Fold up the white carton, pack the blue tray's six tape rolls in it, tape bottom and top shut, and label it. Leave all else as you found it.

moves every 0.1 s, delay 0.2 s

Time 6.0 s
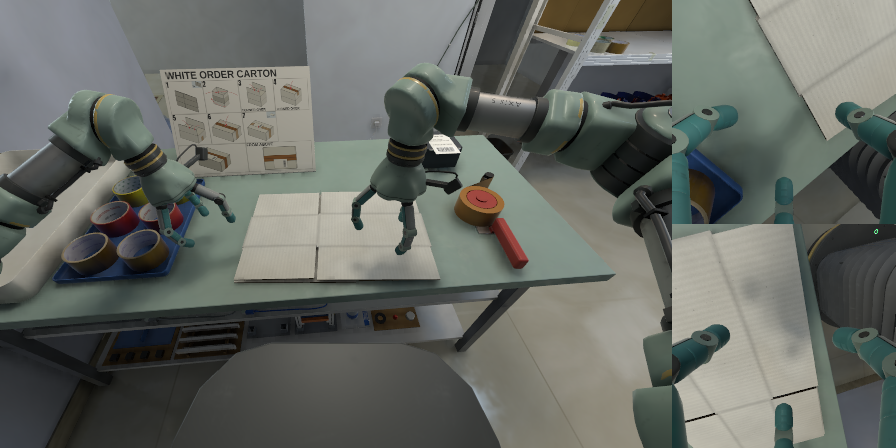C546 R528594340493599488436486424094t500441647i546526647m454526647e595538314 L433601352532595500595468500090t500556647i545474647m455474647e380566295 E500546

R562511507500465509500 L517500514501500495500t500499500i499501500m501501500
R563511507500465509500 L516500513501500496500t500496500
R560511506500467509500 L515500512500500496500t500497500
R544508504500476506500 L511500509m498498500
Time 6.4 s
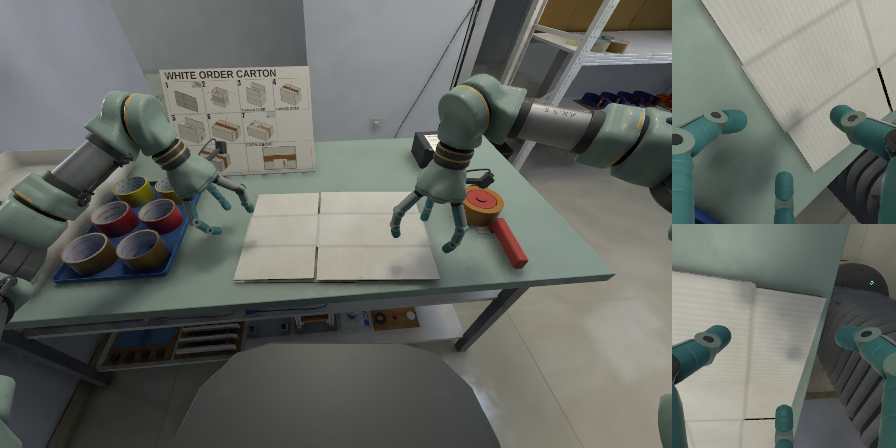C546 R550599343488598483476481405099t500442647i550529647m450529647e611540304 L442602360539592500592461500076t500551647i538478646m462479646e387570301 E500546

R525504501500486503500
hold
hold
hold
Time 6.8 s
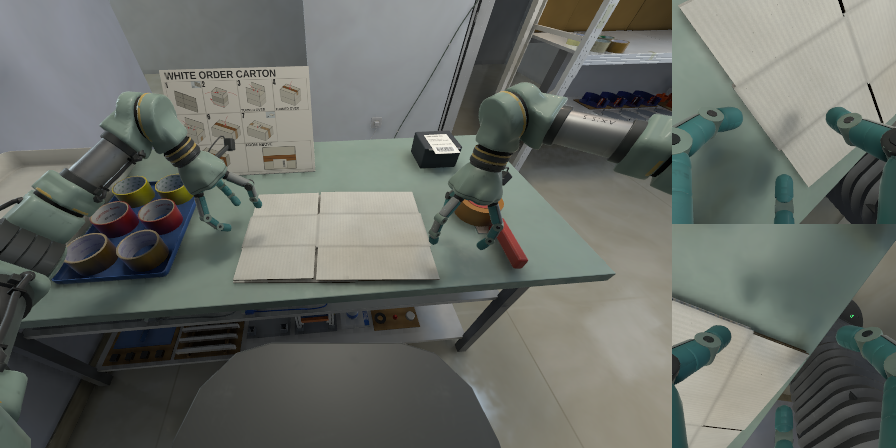C546 R563602344486597479502480402099t500442647i550529647m450529647e615540300 L445602363542591499591458500080t500548647i541476647m459476647e389570303 E500546

R500499499500500500500
R500499499
hold
hold
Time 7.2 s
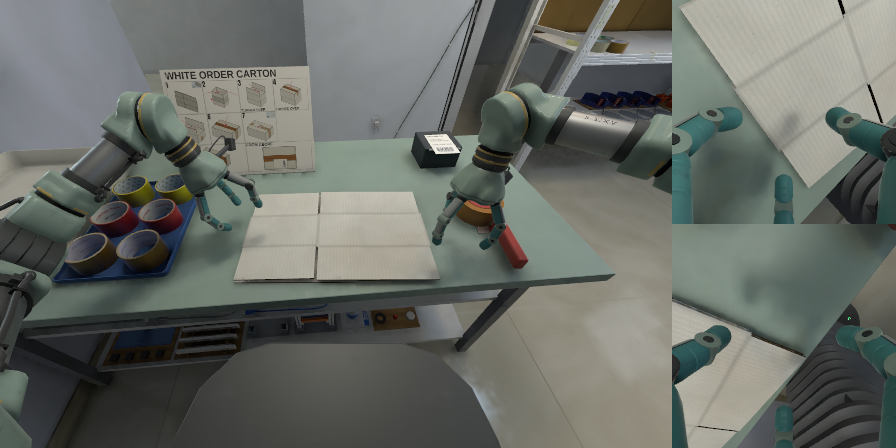C546 R564602344486597479503480402099t500442647i550529647m450529647e615540300 L445602363542591500591458500080t500548647i542476647m459476647e390570303 E500546

hold
R499498498 L500498498
R499497498 L500497497
hold
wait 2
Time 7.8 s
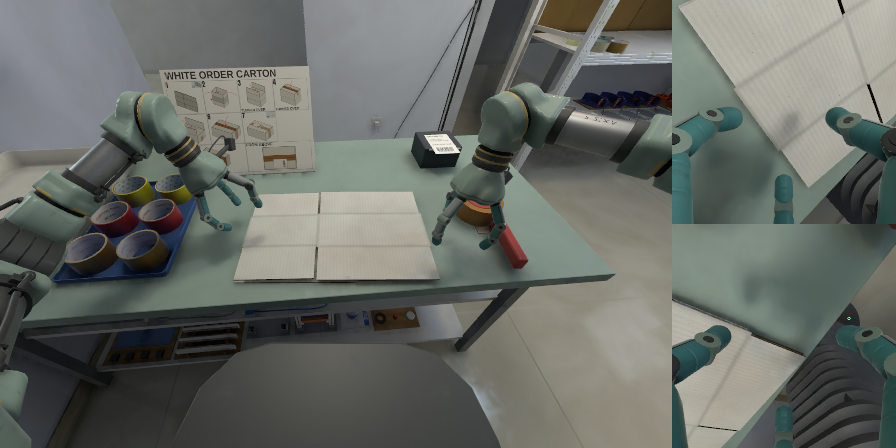C546 R564602344486597479503479402099t500442647i550529647m450529647e615540300 L445602363542591500591458500080t500548647i542476647m459476647e390570303 E500546

hold
R496523500 L499523500
R492544500 L499544501501499499500
R491550500 L501551500
R492537500 L503539500
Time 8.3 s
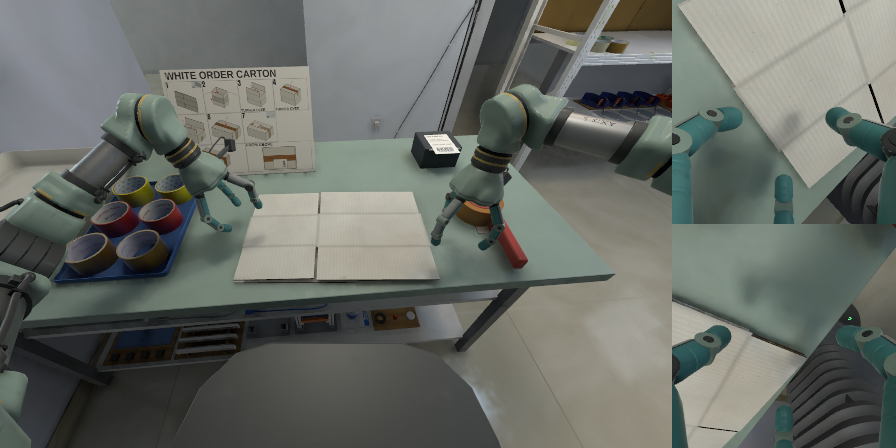C546 R563604344486597479503480402099t500442647i550529647m450529647e615541301 L445605363542591500591458500080t500548647i542476647m459476647e389571303 E500546

R492519499 L506520499500500500500
R491507498 L508508499500500499500
R492497498501499500500 L506501498500500493500
R496491499501497501500 L501499499500500485500
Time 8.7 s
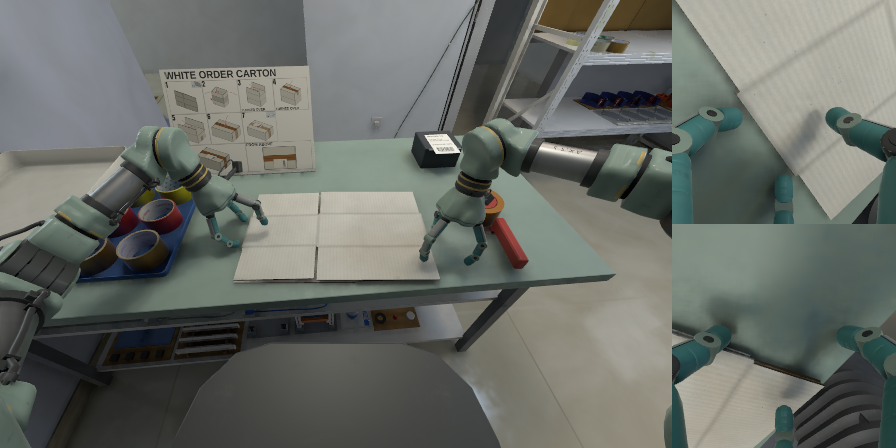C546 R560616344486597479503479402099t500442647i550529647m450529647e614549302 L446617363543590500590457500080t500548647i542476647m459476647e390578301 E500546

R499485500501496501500 L497499499500500478500m499500500e498521488
R500480500501494502500 L495499499500500475500
R500474499501493503500 L495499499501500473500
R499470499502491503500 L495499498501500473500
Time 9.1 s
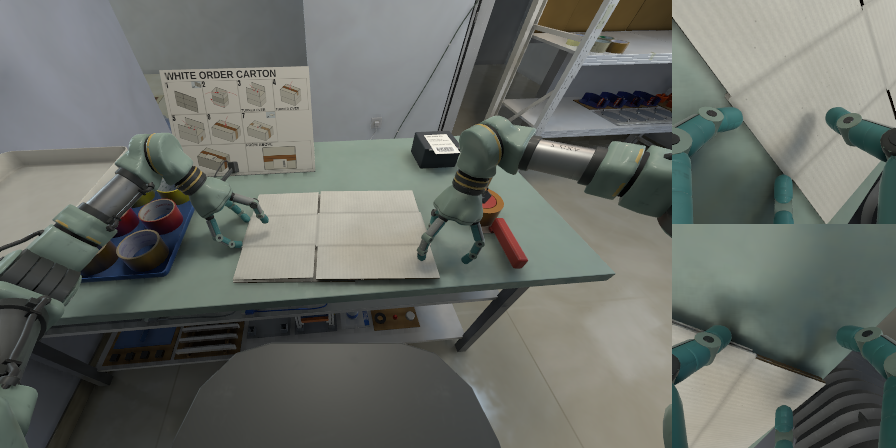C546 R559613345486597480506480402099t500442647i550529647m450529647e613547303 L446617363559581500581441500080t500548647i541476647m459475646e389584298 E500546

R498467499502490504500 L495500498501500474500
R496465499502488504500 L496500499500500475500
R493463499502488504500 L497501499500500477500m499502501
R491462500503486504500 L498501499500500478500
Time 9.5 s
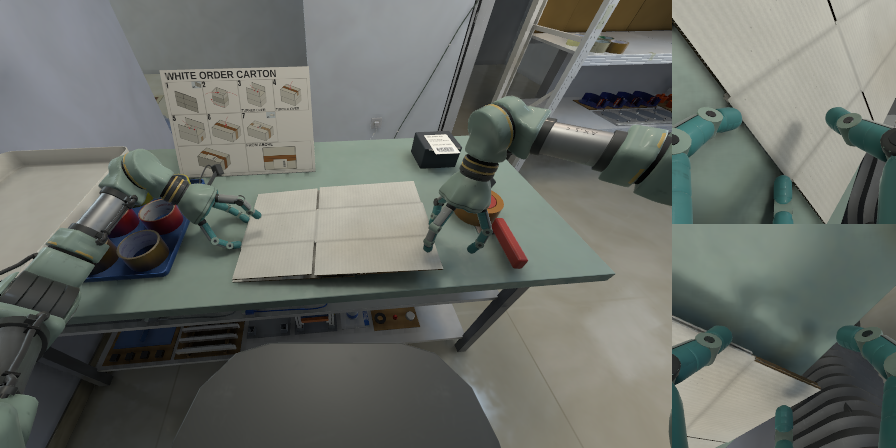C546 R559604345485597480515483403099t500443647i550529647m450529647e614542302 L444616363579562500562421500081t500548647i541475647m459475646e388589294 E500546

R487459500504483505500t500497500 L500501498500500482500i501501500
R482456501504479507500 L502500498501500487500m499503501
R475455501505475508500t500494500 Li501502500
R467456502505473509500t500492500 Lm499504501
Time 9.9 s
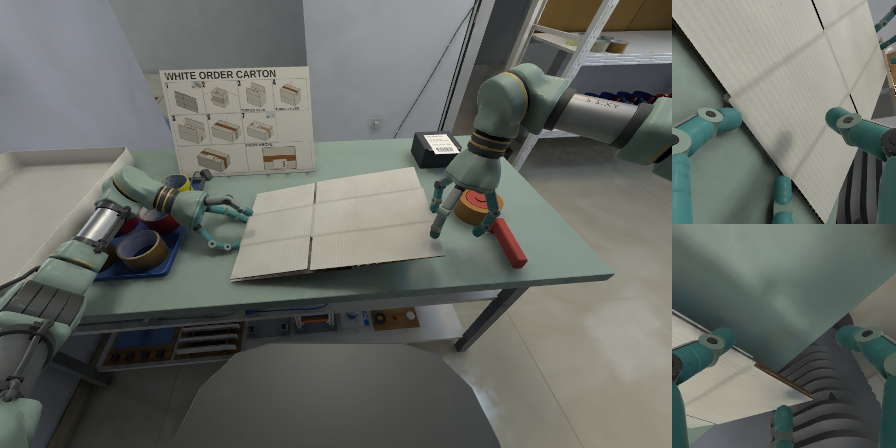C546 R558593345484597482527487405096t500447647i550529647m450529647e613537302 L442615363589547500547411500081t500548647i541475647m458474646e389592293 E500546

R463460503505473508500t500492499 L505500499
R460464504505474508500t500494499 L500499499i501502500m499504501
R456471504505476507500t500495499 L493497499
R453478504505479507500 L485496499
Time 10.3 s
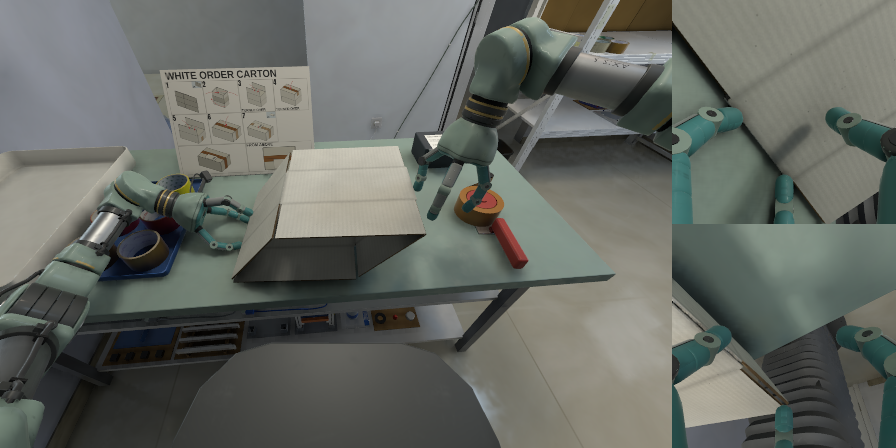C546 R549580347480596483552495415100t500442646i550529647m450529647e609530304 L443616363590543500543410500080t500548647i541476646m458476647e390593292 E500546

R450487504504481506500 L480495499m500502500
R450496504505482507500 L480496498i500499500m501500499
R462508503506485514500 L485498498t500501500m501498499
R477519502507490522500t500497501 L492499499
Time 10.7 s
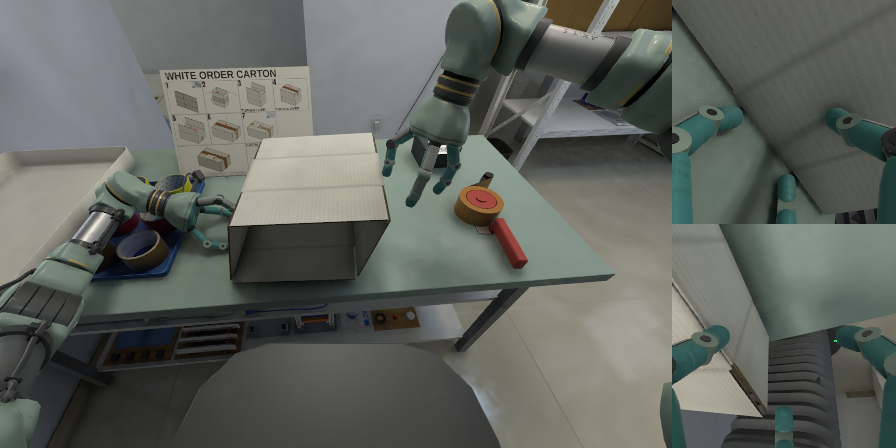C546 R532573349477596483572505431100t500441646i550529647m450529647e597526311 L438615363591542501542409499079t500547646i542477647m458479647e388591292 E500546

R492527501507494529500 L498499499t500502501m500498500
R500530500508496533500
R500532500509497535500
R498532500509499535500t500498500
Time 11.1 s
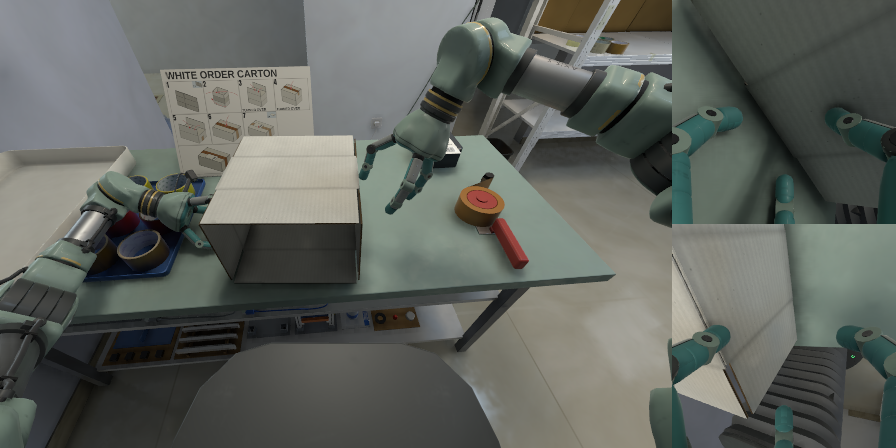C546 R526580350454588487574530439100t500441647i550529647m450529647e604540310 L435615363591542501542409499080t500547647i542476647m458476647e388590292 E500546

R495533500509500535500 Lt500502500
R494533500509500534500
R492531500509501535500
R490529500507502535500t500500499
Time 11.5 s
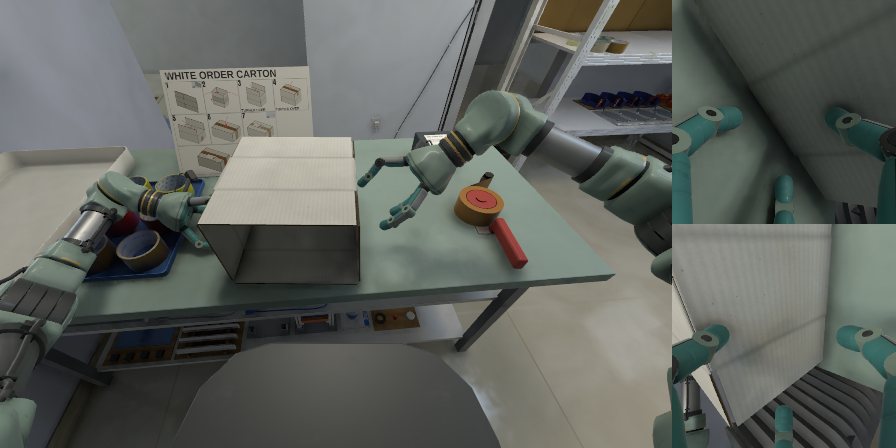C546 R523590350424565494556561445101t500440647i550529647m450529647e614562301 L435615363591542501542409499080t500547647i542476647m458476647e388590292 E500546

R488527500505502535500t500501500 Lt500503500
R486525500504502535500
R484523500502501535500t500502500
R483521499501501534500t500502500 L502498498
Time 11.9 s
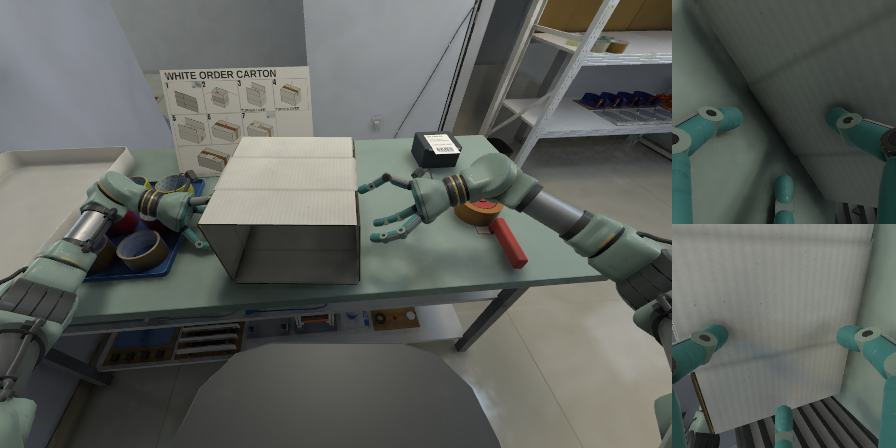C546 R519598351405531499527582449101t500440646i550529647m450529647e615583293 L435615363591542501542409500080t500548646i542476647m458476647e388590292 E500546

R487515499500501525500
Rt500503501
hold
L503499499t500504501
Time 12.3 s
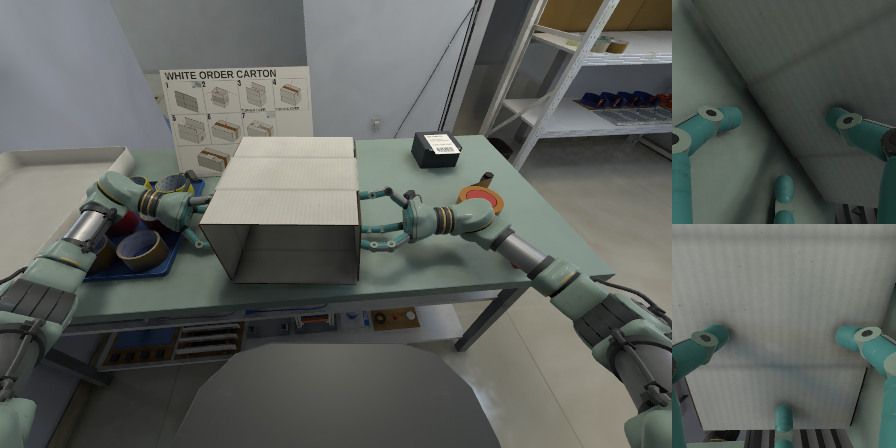C546 R516603351400502501501587450100t500440646i549528647m450529647e608600288 L435615363591542501542409500080t500547646i542476647m458476647e387590292 E500546

Rt500503500
Ri501502500
R495498498t500503500i502502500 L504498499
R495494498t500503500e495495505 L504494499e505497504
R495489498t500503500e495489505 L503488499t500505501e505491504
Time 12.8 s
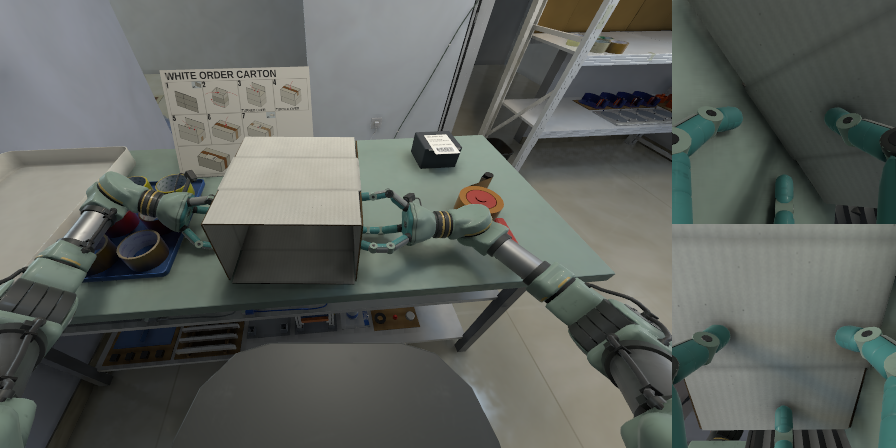C546 R516603352400500502499587450100t500441647i549528647m450529647e608600288 L435615363591542501542409500080t500547647i542476647m458476647e388590292 E500546

R496481498500498500500t500503500e495482505 L503480499e505483504
R496474498e495476505 L503473498e503476503
R496468497e496471505 L504467498t500507500e502471503
R496464498t500501500e497468506 L504463498t500508500e502468503
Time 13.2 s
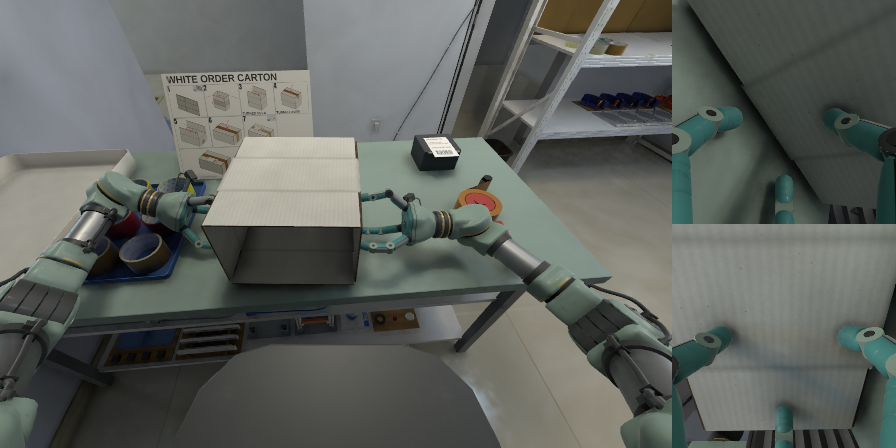C546 R516603351400500502499587450100t500443646i551530646m450529647e608601288 L435615363591542501542409500079t500546647i542476647m458476647e388591292 E500546

R496464498i501499500e497468505 L504464499e502468504
R496466498t500500501e496469505 L504466499e502469504
R496469498t500499501e496470505 L504468499t500508501e503470504
R496469498i500499501e496470505 L504469498t500508501e503470504
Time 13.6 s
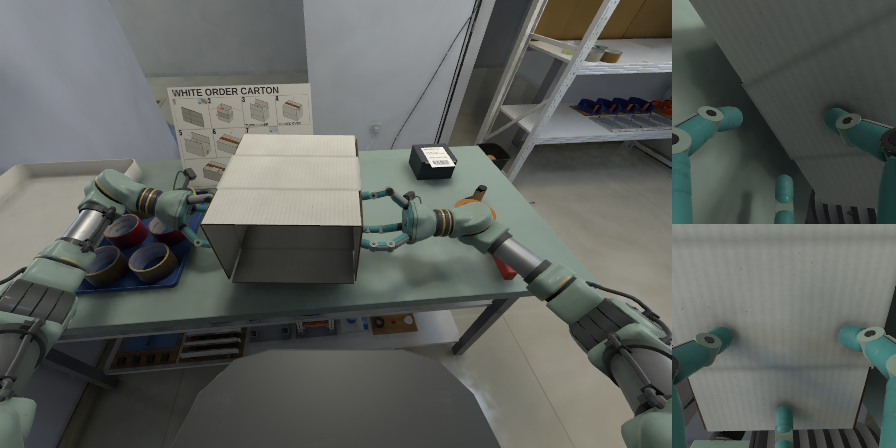C546 R516601351400500502499587450100t500444646i551530646m450529647e608600288 L435613363591542501542409500080t500547646i542476647m458476647e388590292 E500546

R496469497e496470505 L504469498t500509501e503470504
R496470497e495471505 L504470498e504471504
R495470497t500499500e495471505 L504470498e504471504
R495470497e495471505 L504470499e504470504
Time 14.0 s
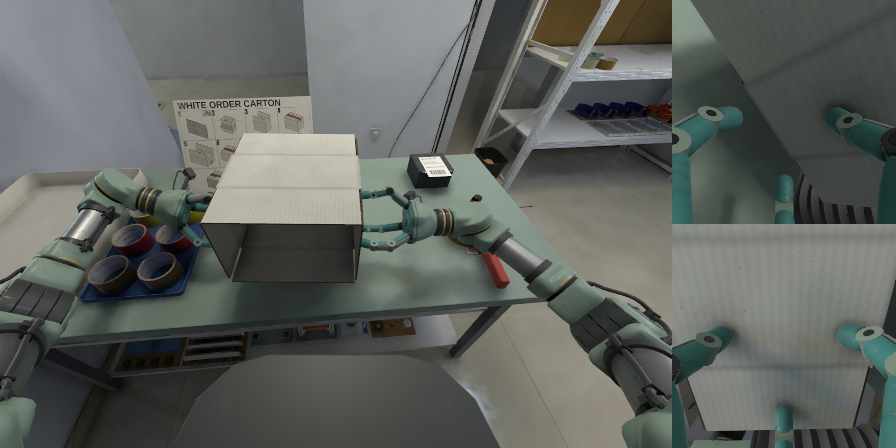C546 R516601351400500502499587450100t500443647i551529647m450529647e608601288 L435613363591542501542409500080t500547647i542476647m458476647e388591292 E500546

R495470498i499500500e495471505 L504469499e503470504
R495470497e495471505 L504470499t500508500e503470504
R495469497e495471506 L504469498e503470504
R495469497e495471505 L504469498e503470504
